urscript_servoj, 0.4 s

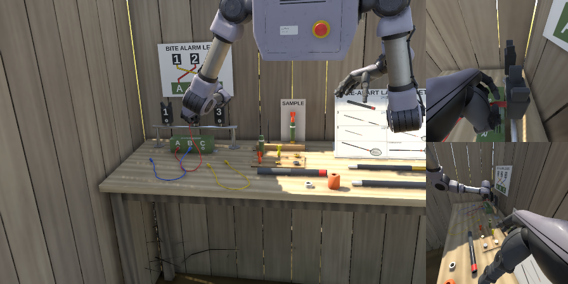R joints -4 11 137 69 -109 -9, 298 -123 304, -41 32 -85, 52 85 7, 96, tips 15 -12 123, 26 105 124, 5 106 125, -16 106 122, -40 102 103. L joints -6 28 88 -13 -79 135, 396 582 143, 45 16 -88, 48 -87 9, 0, tips 11 -36 108, 22 -57 110, 5 -45 63, -12 -43 56, -28 -40 51. Torso joints 675. Base. Camera -1261 -185 696, 87 35 -34, 35 -93 -6
servoj([-0.0642, 0.1970, 2.3828, 1.1986, -1.9048, -0.1592]) # right
rq_move(0) # right
set_thumb([0.015, -0.012, 0.123]) # right
set_index([0.026, 0.105, 0.124]) # right
set_middle([0.005, 0.106, 0.125]) # right
set_ring([-0.016, 0.106, 0.122]) # right
set_little([-0.040, 0.102, 0.103]) # right
servoj([-0.1008, 0.4921, 1.5309, -0.2325, -1.3832, 2.3630]) # left
rq_move(255) # left
set_thumb([0.011, -0.036, 0.108]) # left
set_index([0.022, -0.057, 0.110]) # left
set_middle([0.005, -0.045, 0.063]) # left
set_ring([-0.012, -0.043, 0.056]) # left
set_little([-0.028, -0.040, 0.051]) # left
set_torso([0.675])
set_base([0.000, 0.000, 0.0000])

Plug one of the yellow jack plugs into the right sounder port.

servoj([-0.0631, 0.1976, 2.3825, 1.1987, -1.9050, -0.1591]) # right
servoj([-0.2672, 0.5912, 1.6507, -0.1769, -1.2179, 2.3552]) # left
rq_move(231) # left
set_thumb([0.014, -0.030, 0.108]) # left
set_index([0.022, -0.063, 0.110]) # left
set_middle([0.005, -0.044, 0.072]) # left
set_ring([-0.012, -0.041, 0.063]) # left
set_little([-0.028, -0.038, 0.057]) # left
set_base([0.000, 0.000, 0.0005])
